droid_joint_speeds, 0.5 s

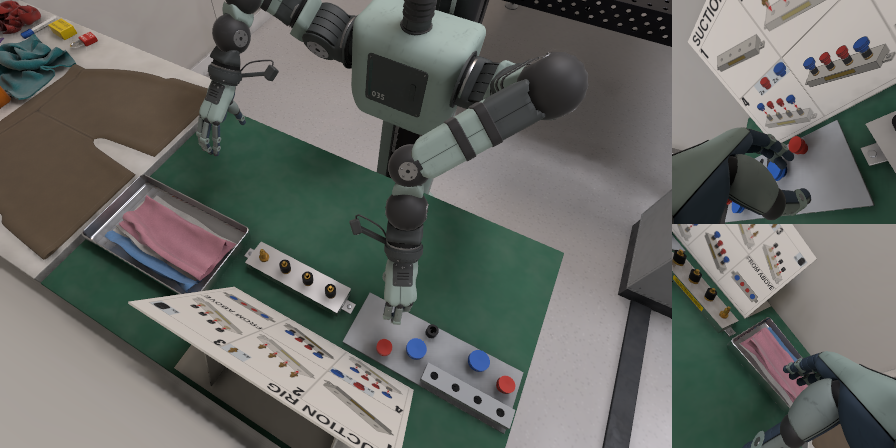R joints 156 56 56 129 72 -7 -21, 430 -247 176, -1 0 -100, 100 1 -1, 81, tips 12 -11 103, 18 88 105, 4 90 105, -11 90 102. L joints 138 19 36 105 57 1 14, 552 214 80, 0 0 -100, -87 -49 0, 34, tips 12 -16 104, 20 -62 105, 5 -63 105, -9 -34 55. Torso joints 617. Base. Camera 832 267 802, -45 -27 -85, -51 86 -1

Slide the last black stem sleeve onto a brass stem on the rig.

[0.00, 0.00, 0.00, 0.00, 0.00, 0.00, 0.00, 0.00, 0.000, 0.000, 0.000, 0.000, 0.000, 0.000, 0.000, 0.000, 0.000, 0.000, 0.000, 0.000, 0.03, 0.20, -0.19, 0.03, 0.07, 0.04, 0.11, 0.58, 0.000, 0.000, 0.000, 0.000, 0.000, 0.000, 0.000, 0.000, 0.000, 0.000, 0.000, 0.000, 0.000, 0.000, 0.000, 0.000]
